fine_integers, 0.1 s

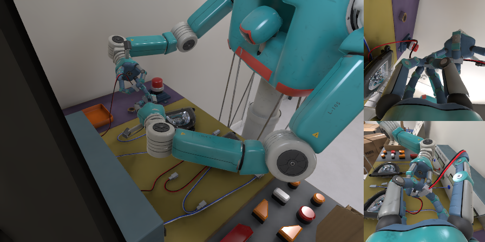R 488 -20 1059, -22 93 -29, 79 0 -61, 8, tips 0 -11 110, 79 0 121, 0 11 109, -76 0 122. L 457 -8 1007, 5 -99 -16, 93 -2 37, 11, tips 0 15 124, 9 0 121, 0 -9 122, -15 0 124. Base. Camera 497 575 1403, -20 -75 -63, -97 24 3
48794,-1951,105933,-16057,-9999,-4494,793,0,-1071,10993,7898,0,12108,0,1062,10916,-7587,0,12198,45685,-848,100652,14708,10434,-8323,1059,0,1472,12427,907,0,12145,0,-927,12207,-1524,0,12423,0,0,0

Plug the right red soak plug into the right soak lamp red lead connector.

48117,-1469,105093,-14765,-10036,-4510,0,0,124,10078,8171,0,11954,0,-582,9563,-7579,0,12205,45565,-664,100130,14036,10999,-8438,0,0,444,11953,224,0,11847,0,-172,11818,-118,0,11792,3,0,1
